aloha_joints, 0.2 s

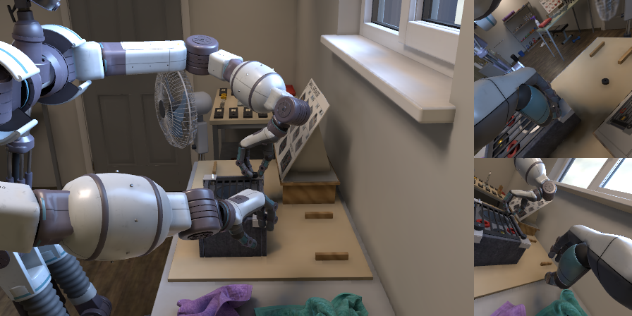R joints 88 76 -99 113 129 -11 -55, 631 -268 1036, 32 35 -88, 59 66 47, 36, tips 21 29 153, 34 86 155, 9 86 154. L joints 100 29 -106 81 114 -106 -146, 634 161 1007, -3 1 -100, 95 -31 -4, 10, tips 28 -43 152, 33 -76 155, 7 -70 153. Torso joints 551. Base. Camera 607 -1193 1588, -2 93 -37, 100 1 -3
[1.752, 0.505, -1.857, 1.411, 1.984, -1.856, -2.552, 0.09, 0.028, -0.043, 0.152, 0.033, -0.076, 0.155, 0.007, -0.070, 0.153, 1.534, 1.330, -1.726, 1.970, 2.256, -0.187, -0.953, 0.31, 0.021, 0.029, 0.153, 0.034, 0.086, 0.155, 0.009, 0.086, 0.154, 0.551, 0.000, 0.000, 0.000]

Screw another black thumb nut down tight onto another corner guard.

[1.752, 0.508, -1.858, 1.412, 1.979, -1.857, -2.560, 0.00, 0.027, -0.047, 0.151, 0.032, -0.073, 0.154, 0.007, -0.069, 0.152, 1.537, 1.329, -1.730, 1.971, 2.253, -0.186, -0.950, 0.31, 0.021, 0.029, 0.153, 0.034, 0.087, 0.155, 0.009, 0.087, 0.155, 0.551, 0.000, 0.000, 0.000]
